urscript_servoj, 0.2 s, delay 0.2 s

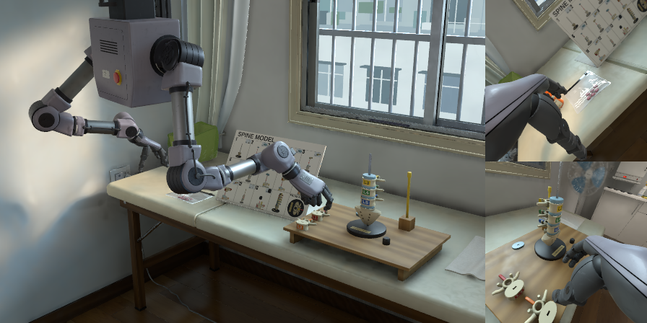R joints -18 18 110 -15 -63 87, 405 -417 158, 34 16 -93, 41 -91 -1, 56, tips 15 12 125, 24 83 125, 5 83 125, -11 40 66, -27 37 60. L joints -53 13 133 0 -43 13, 200 306 145, 0 0 -100, -100 0 0, 96, tips 15 12 123, 26 -105 124, 5 -106 125, -16 -106 122, -40 -102 103. Torso joints 470. Base. Camera -850 -1684 866, 57 76 -30, 80 -61 -1
servoj([-0.3082, 0.3182, 1.9212, -0.2587, -1.1037, 1.5149]) # right
rq_move(107) # right
set_thumb([0.015, 0.012, 0.125]) # right
set_index([0.024, 0.083, 0.125]) # right
set_middle([0.005, 0.083, 0.125]) # right
set_ring([-0.011, 0.040, 0.066]) # right
set_little([-0.027, 0.037, 0.060]) # right
servoj([-0.9301, 0.2285, 2.3242, -0.0066, -0.7489, 0.2324]) # left
rq_move(0) # left
set_thumb([0.015, 0.012, 0.123]) # left
set_index([0.026, -0.105, 0.124]) # left
set_middle([0.005, -0.106, 0.125]) # left
set_ring([-0.016, -0.106, 0.122]) # left
set_little([-0.040, -0.102, 0.103]) # left
set_torso([0.470])
set_base([0.000, 0.000, 0.0000])

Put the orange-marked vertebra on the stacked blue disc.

servoj([-0.3344, 0.0755, 1.8490, -0.5500, -1.0676, 1.6299]) # right
rq_move(102) # right
set_thumb([0.015, 0.010, 0.124]) # right
set_middle([0.005, 0.082, 0.125]) # right
set_little([-0.027, 0.038, 0.060]) # right
servoj([-0.9284, 0.2253, 2.3242, -0.0026, -0.7492, 0.2279]) # left
